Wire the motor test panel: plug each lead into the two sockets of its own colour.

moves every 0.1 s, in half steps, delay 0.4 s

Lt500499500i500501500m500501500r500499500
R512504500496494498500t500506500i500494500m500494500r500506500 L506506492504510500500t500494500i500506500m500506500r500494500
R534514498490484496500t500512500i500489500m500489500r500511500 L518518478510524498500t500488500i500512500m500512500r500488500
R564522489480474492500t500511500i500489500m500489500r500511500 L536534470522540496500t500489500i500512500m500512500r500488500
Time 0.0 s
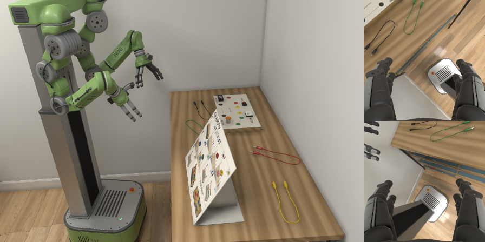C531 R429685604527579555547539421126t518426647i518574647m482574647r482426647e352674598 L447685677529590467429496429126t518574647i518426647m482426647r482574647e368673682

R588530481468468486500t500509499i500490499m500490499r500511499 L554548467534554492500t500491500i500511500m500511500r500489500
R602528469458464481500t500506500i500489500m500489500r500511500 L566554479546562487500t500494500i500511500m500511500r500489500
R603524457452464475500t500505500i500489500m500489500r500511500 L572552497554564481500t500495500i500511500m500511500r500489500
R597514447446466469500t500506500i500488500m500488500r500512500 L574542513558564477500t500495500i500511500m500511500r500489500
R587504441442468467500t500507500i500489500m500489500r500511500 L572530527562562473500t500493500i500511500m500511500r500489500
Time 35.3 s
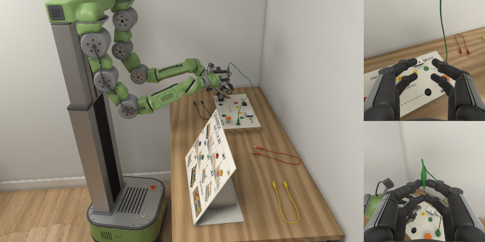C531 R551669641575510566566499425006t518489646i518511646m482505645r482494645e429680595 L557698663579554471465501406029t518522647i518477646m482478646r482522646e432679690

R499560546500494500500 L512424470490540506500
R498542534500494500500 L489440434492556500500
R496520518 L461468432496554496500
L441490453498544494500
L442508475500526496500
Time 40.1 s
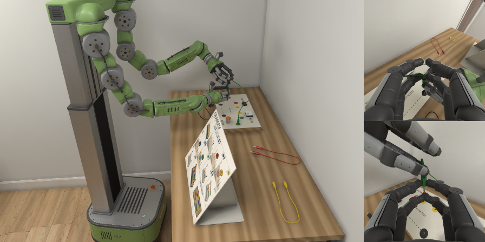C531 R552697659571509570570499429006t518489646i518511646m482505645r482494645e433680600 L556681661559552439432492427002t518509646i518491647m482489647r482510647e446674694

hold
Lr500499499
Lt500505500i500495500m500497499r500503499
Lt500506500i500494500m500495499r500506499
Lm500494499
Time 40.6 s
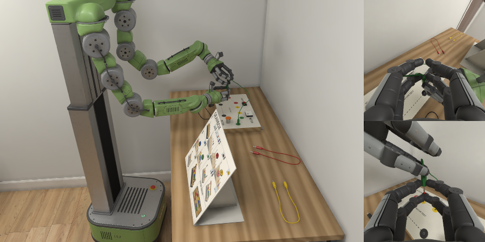C531 R552697659571509570570499429006t518489646i518511646m482505645r482494645e433680600 L556681661559552439432492427002t518509646i518491647m482489647r482510647e446674694

Lm500497500
Lr500501500
hold
hold
hold
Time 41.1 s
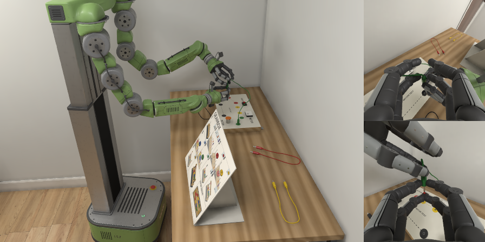C531 R552697659571509570570499429006t518489646i518511646m482505645r482494645e433680600 L556681661559552439432492427013t518515646i518485647m482485646r482515646e446674694

hold
L500498498
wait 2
L498498498t500499500i500502500
Lt500495500i500505500m500504500r500496500
Li500505500
Lt500496500i500504500m500504500r500496500
Li500503499
Lt500490496i500515493m500514494r500486494
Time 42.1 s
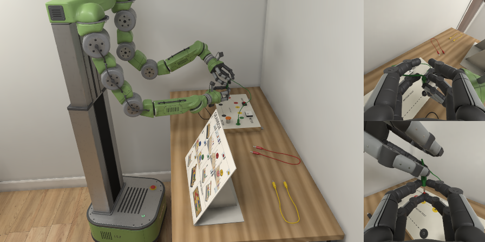C531 R552697659571509570570499429006t518489646i518511646m482505645r482494645e433680600 L556681661559552439432492427013t518514646i518486647m482485646r482516646e446674693

Lt500499500i500501500m500502500r500498500
Lt500494497i500509496m500510496r500490496
Rt500511495i500486494 Lt500503501i500496501m500499501r500500501
Li500497501r500500501
Lm500499501
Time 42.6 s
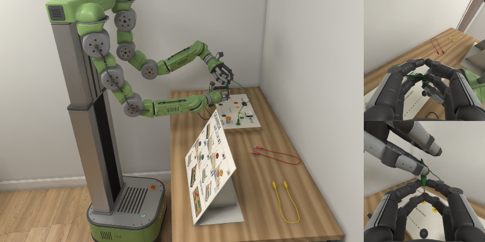C531 R552697659571509570570499429006t518488646i518511646m482505645r482494645e433680600 L556681660559552439432492427000t518507645i518494645m482491645r482509645e446674693

Lm500500501r500500501
hold
Lm500501500
Lr500499499
hold
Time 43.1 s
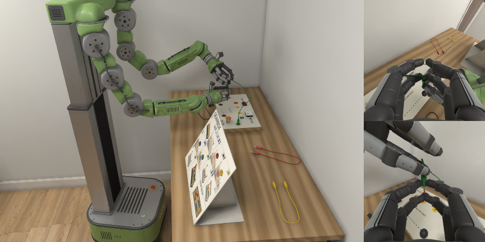C531 R552697659571509570570499429006t518489646i518511646m482505645r482494645e433680600 L556681660559552439432492427002t518510646i518491646m482489647r482510647e446674693

hold
Lm500501499
hold
Lm500501499
hold
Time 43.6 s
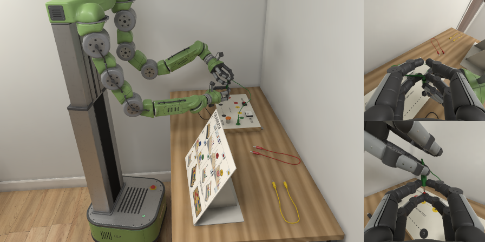C531 R552697659571509570570499429006t518489646i518511646m482505645r482494645e433680600 L556681660559552439432492427003t518510646i518491646m482490647r482510647e446674693

Lm500502499
Lr500498499
Rt500507497i500490496m500490496r500510496
Rt500502499i500497499m500497499r500503499 Lm500502500
Rt500499500i500501500m500501500r500499500
Rt500499500i500501500r500499500
Rt500498500i500502500m500502500r500498500
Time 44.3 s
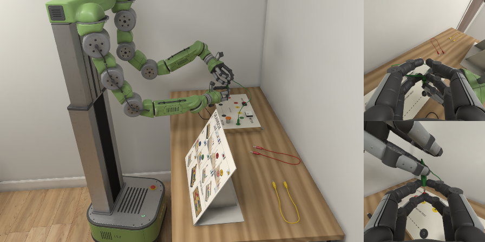C531 R552697659571509570570499429006t518489646i518511646m482505645r482494645e433680600 L556681660559552439432492427003t518510646i518491646m482490646r482510646e446674693

Rt500498500i500502500m500502500r500498500 Lr500498500
Rt500494500i500506500m500508500r500492500
Ri500506500m500510500r500490500
Rt500497500i500504500m500509500
hold
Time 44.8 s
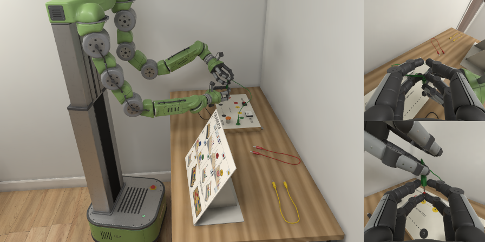C531 R552697659571509570570499429011t518486646i518513646m482508646r482492646e433680600 L556681660559552439432492427003t518510646i518491646m482490647r482510646e446674693

Ri500501500 Lm500502499
Rm500502500
R498500500
R498506500 L498494500
R498512498 L498486500m500502499
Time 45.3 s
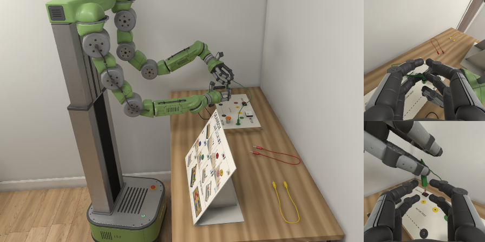C531 R552697659571509570570499429022t518481646i518519646m482518646r482482646e433680600 L556681660559552439432492427003t518510646i518491646m482490647r482510647e446674693

R496520498 L498478498
R490522492 L506484494
R470514470 L530516480502502498500
R449498453r500499500 L552552467502502496500
R443466453500502500500 L562576459504502496500
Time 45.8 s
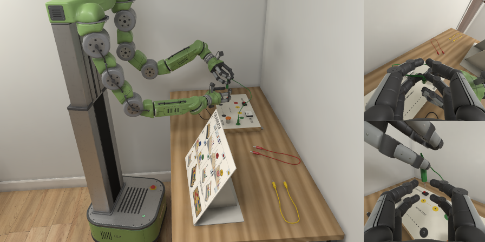C531 R552699659571509570570499429022t518481646i518519646m482519646r482482646e433680600 L556680661559552439432492427003t518510646i518491646m482490647r482510647e446673694

R447434459500504500500 L560582461506502496500r500499499
R455422449500508500500 L552576467506500496500
R463434430500514500500 L540566476506500496500
R475472412502518498500 L526548484r500498499
R485512416502518498500 L516530490504498498500
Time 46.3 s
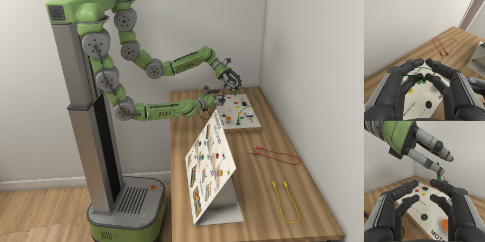C531 R543697650572509569570499428022t518481646i518519646m482519646r482481646e423683597 L568690654559552439430495429003t518510646i518491646m482490647r482510647e453672692

R482542474500506498500 L506514494
R474552538500492500500
R471540572500484500500
R471522574500484500500
R477510560500486500500
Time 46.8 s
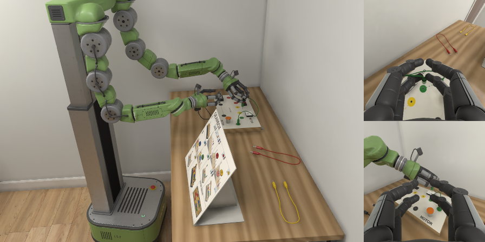C531 R536690632580509560560499420022t518481646i518519646m482519646r482481646e409685594 L576704649560553441430499429003t518510646i518491646m482491646r482510646e461671690

R482502540500490500500
R490498520
hold
hold
Lr500498500
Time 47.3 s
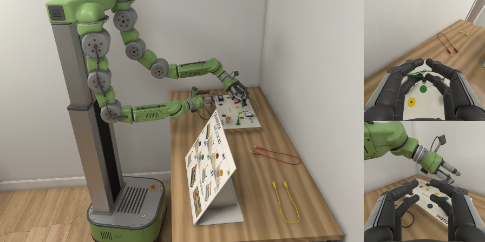C531 R529698648572509569569499428022t518481646i518519646m482519646r482481646e408685594 L576704649561553441430500428003t518510646i518491646m482491646r482510646e461671690

hold
hold
R500500500
hold
hold
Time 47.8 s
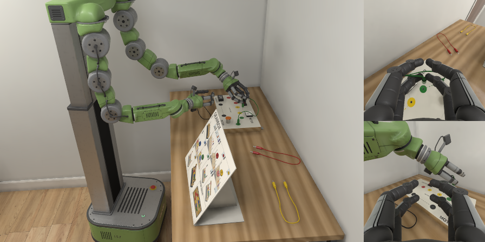C531 R529698650571509570570499429022t518481646i518519646m482519646r482481646e408685595 L576704649561553441430500428003t518510646i518491646m482491646r482510647e461671690

hold
Lm500502500
Lt500504500i500495500m500497500r500504499
Lt500510500i500490500m500489500r500511500
Lt500514500i500485500m500484500r500516500
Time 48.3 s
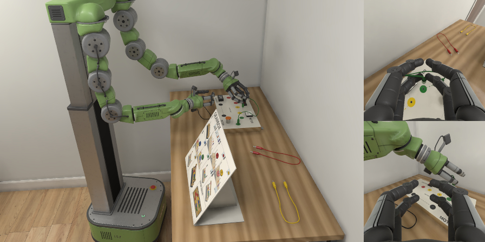C531 R529698650571509570570499429022t518481646i518519646m482519646r482481646e408685595 L576704649561553441430500428003t518510646i518491646m482491646r482509647e461671690

Lt500511500m500486500
Lr500508500
hold
Lt500501500
hold
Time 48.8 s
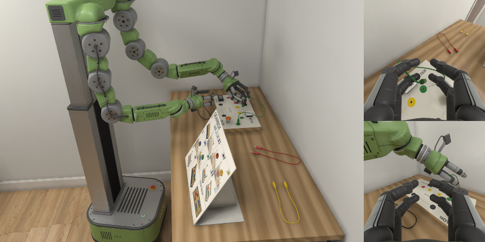C531 R529698650571509570570499429022t518481646i518519646m482519646r482481646e408685595 L576704649561553441430500428025t518521646i518480646m482481646r482520646e461671690

hold
hold
hold
hold
hold
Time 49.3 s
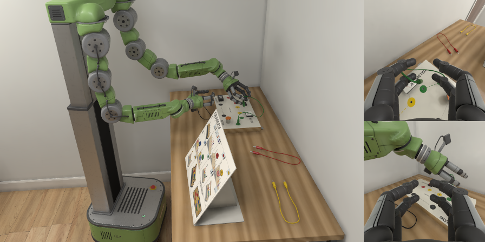C531 R529698650571509570570499429022t518481646i518519646m482519646r482481646e408685595 L576704649561553441430500428034t518525646i518475646m482475646r482525646e461671690

hold
R506498498t500496500i500503500m500503500r500497500 L494492500
R518500496 L490484502
R530502494 L484476502
R536502492 L482470504
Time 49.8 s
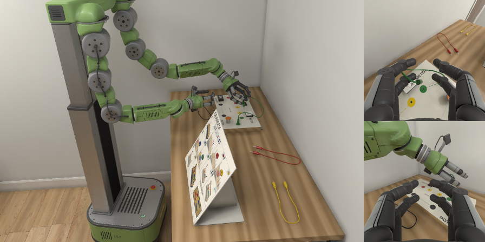C531 R529698650571509570570499429022t518481646i518519646m482519646r482481646e408685595 L576704649561553441430500428034t518525646i518475646m482475646r482525646e461671690

R542502491502500500500 L480466504
R544502491 L478466504
R546502491 L478464504
R546502489 L478462504
R544504489500500500500 L478464502
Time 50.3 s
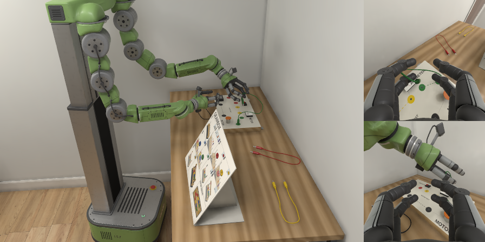C531 R536699649571509570570500429029t518477646i518522646m482522646r482478646e414685595 L573699649561553441430500428034t518525646i518475646m482475646r482525646e459672690

R540504492 L478466502
R536502494 L480468502
R530500494 L482472502
R522500494 L486478502
R516500496 L488484502
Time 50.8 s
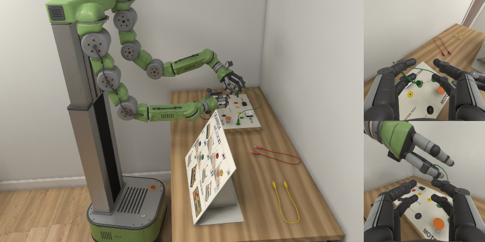C531 R549700646571508570570500429029t518477646i518522646m482522646r482478646e427682596 L568690650561553441430500428034t518525646i518475646m482475646r482525646e455672690

R508500498 L492490500
hold
hold
hold
L498498500
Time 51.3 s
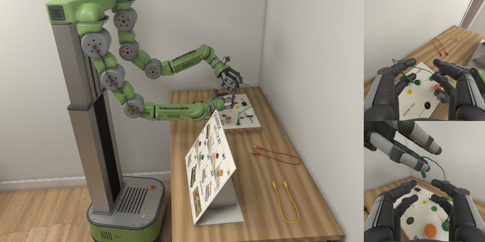C531 R556701645571508570570500429029t518477646i518522646m482522646r482478646e435680596 L564684651561553441430500428034t518525646i518475646m482475646r482525646e452672691

hold
hold
R504496506488498492500
R512494514476496484500
R520492520468496478500
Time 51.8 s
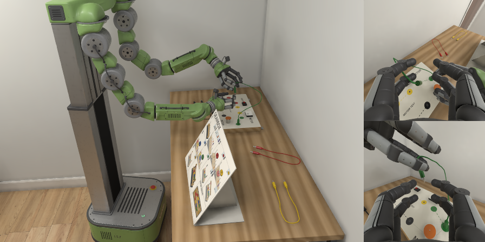C531 R556701645571508570570500429029t518477646i518522646m482522646r482478646e436680596 L564684651561553441430500428034t518525646i518475646m482475646r482525646e452672691

R524492524468498478500
R520496524478498486500
R516498518
R512502514498500498500
R510500510t500502500i500498500m500498500r500502500
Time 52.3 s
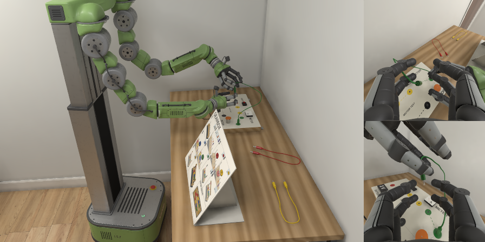C531 R559700648570512570571483432029t518477646i518522646m482522646r482478646e438678597 L564684651561553441430500428034t518525646i518475646m482475646r482525646e452672691

R504500506t500504500i500495500m500496500r500504500
hold
Rt500504500i500495500m500496500r500504500
Rt500504500i500495500m500496500r500504500
Rt500504500i500495500r500504500
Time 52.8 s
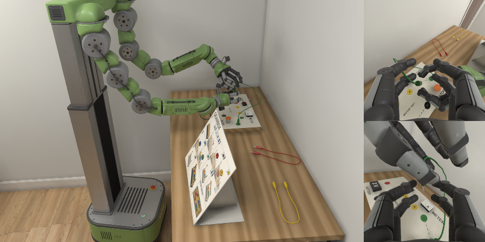C531 R564700653571514569570472434027t518478646i518521646m482521646r482479646e444676599 L564684651561553441430500428034t518525646i518475646m482475646r482525646e452672691

Rt500504500i500495500m500496500r500504500
Rt500504500i500495500m500496500r500504500
Rt500504500i500495500r500504500
Rt500499500i500500499m500496500r500504500
Ri500500499m500496500r500504500
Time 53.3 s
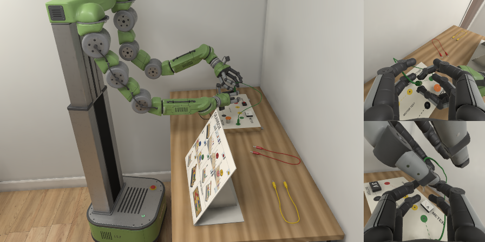C531 R564700653571514569570472434013t518485646i518514646m482516646r482485646e444676599 L564684651561553441430500428034t518525646i518475646m482475646r482525646e452672691

Rr500504501
Rm500496500r500504500
Rm500496500r500505500
Rm500496500
Rt500501500i500499500m500499500r500501500
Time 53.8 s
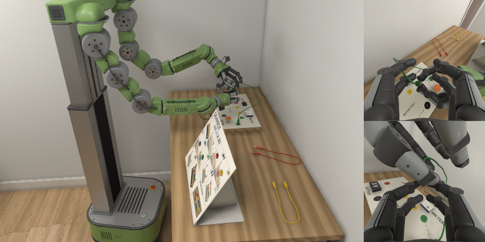C531 R564700653571514569570472434011t518485647i518512646m482511646r482490646e444676599 L564684651561553441430500428034t518525646i518475646m482475646r482525646e452672691

Rt500506498i500492497m500493497r500507496
Rt500510496i500486494m500487493r500514493
Rt500512496i500484493m500484492r500517492
hold
Rt500510496
Rr500515492
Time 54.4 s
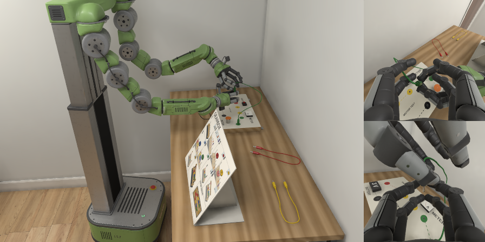C531 R564700653571514569570472434011t518485646i518512646m482507647r482493647e444676599 L564684651561553441430500428034t518525646i518475646m482475646r482525646e452672691

hold
hold
R496498498506500502500
R496498496512500502500
R496498496520500502500
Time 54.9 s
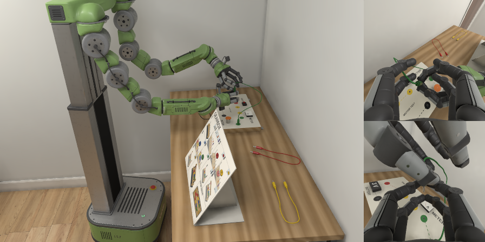C531 R564700653571514569570472434007t518487646i518510646m482506646r482495646e444676599 L564684651561553441430500428034t518525646i518475646m482475646r482525646e452672691

R496500494526500504500
R494502494528500504500
R494498494528500502500
R494500494524500502500
R496498496516500502500
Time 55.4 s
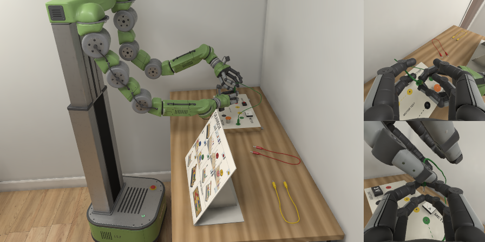C531 R563700652571508570570480432007t518487646i518510646m482506646r482496646e445676599 L564684651561553441430500428034t518525646i518475646m482475646r482525646e452672691

R496500498508500502500
hold
R498496500
hold
hold
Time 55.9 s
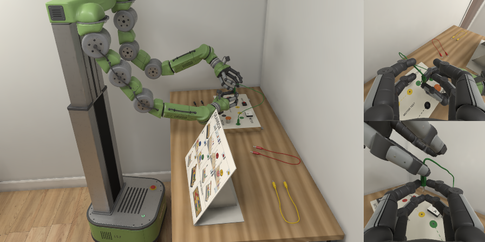C531 R563701651571495571571496429007t518487646i518510646m482506646r482496646e447675599 L564684651561553441430500428034t518525646i518475646m482475646r482525646e452672691

hold
Lt500495500i500504500m500504500r500496500
hold
Lt500495500i500504500m500504500r500496500
Lt500495500i500504500m500504500r500496500
Lt500495500i500504500m500504500r500496500
Lt500495500i500504500m500504500r500496500
Lt500495500i500504500m500504500r500496500
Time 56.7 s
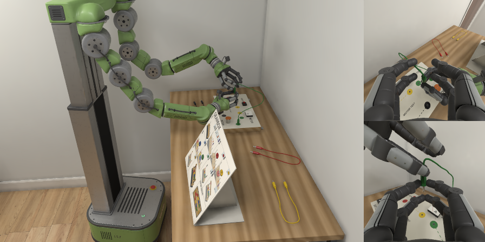C531 R563700651571495571571496429007t518487646i518510646m482506646r482496646e447675599 L564684651561553441430500428027t518521646i518478646m482478646r482522646e452672691

Lt500495500i500504500m500504500r500496500
Lt500495500i500504500m500504500r500496500
Lt500497500i500504500m500504500r500496500
Li500504500m500504500r500496500
Li500504500m500504500r500496500
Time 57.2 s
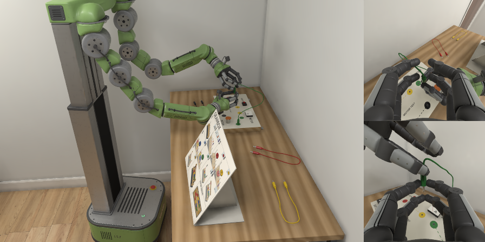C531 R563700651571495571571496429007t518487646i518510646m482506646r482496646e447675599 L564684651561553441430500428014t518513646i518484646m482483646r482516646e452672691

Lt500497499i500504499m500504499r500496499
Lt500489496i500514494m500514494r500486494
Lt500499499i500502499m500502499r500497499
Lt500503501i500498501m500500501r500500501
Li500497502r500501501
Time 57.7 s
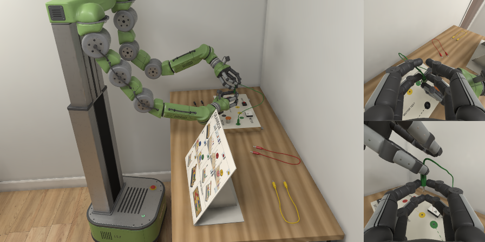C531 R563700651571495571571496429007t518487646i518510646m482506646r482496646e447675599 L564684651561553441430500428004t518510646i518489646m482489646r482511646e452672691

Lt500502501m500501501r500500501
hold
Rt500505498i500492498m500492497r500508497
Rt500499500i500499500m500499500r500501500
Ri500501500m500501500r500499500 Lm500502500
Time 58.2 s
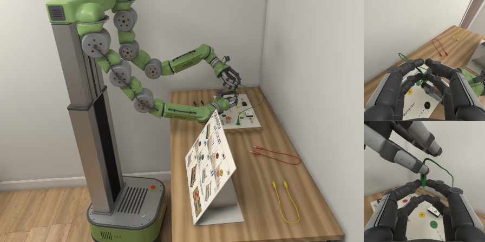C531 R563700651571495571571496429007t518487646i518510646m482506646r482496646e447675599 L564684651561553441430500428002t518509646i518491646m482489647r482510647e452672691

Rt500498500i500501500m500501500r500499500
Ri500502499m500502499r500498499 Lm500502499r500498499
Rt500498499i500503499m500502499r500498499
Rt500494500i500507500m500510500r500489500
Ri500506501r500488501 Lr500498499
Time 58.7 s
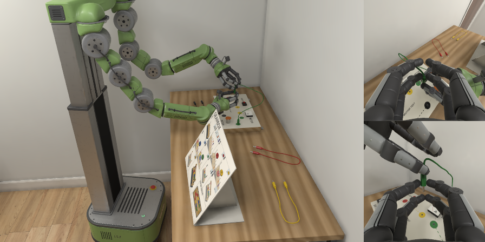C531 R563700651571495571571496429011t518486646i518512646m482508647r482494647e447675599 L564684651561553441430500428003t518509647i518490647m482490647r482511647e452672691

Rt500498501 Lm500502499
Rr500495500 Lr500498499
Rm500502500
Lm500502499
R498500498 L498494498
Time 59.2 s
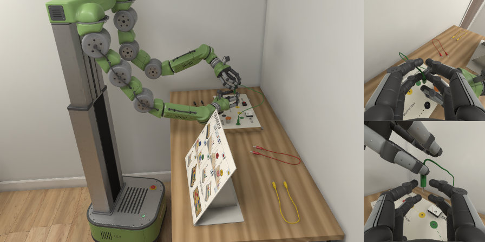C531 R563700651571495571571496429023t518480646i518518646m482517646r482484647e447675599 L564684651560553441430500428003t518509647i518490647m482490647r482510647e452672691

R498506498 L498490498
R498514498 L500484500
R496524500 L502482500500502498500
R484522488 L516508496r500497499
R464512466 L536556492498500500500
R444502463 L546588489498500500500
